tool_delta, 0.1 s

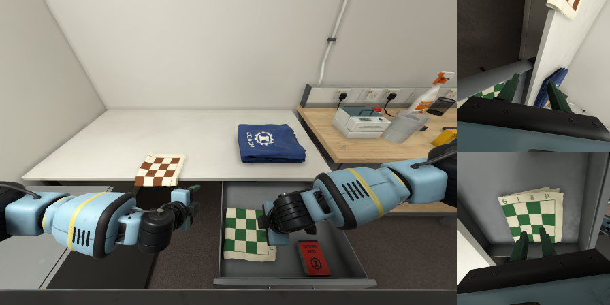R 120 534 211, -12 97 22, 1 22 -98, 24. L -115 483 301, 23 60 77, 1 -79 61, 57. Base. Head 0 42. Camera 1415, 0 67 74, 100 0 0

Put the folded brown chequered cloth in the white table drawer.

R483481487517501499506 L510498499494499501500 B500500500 E499500
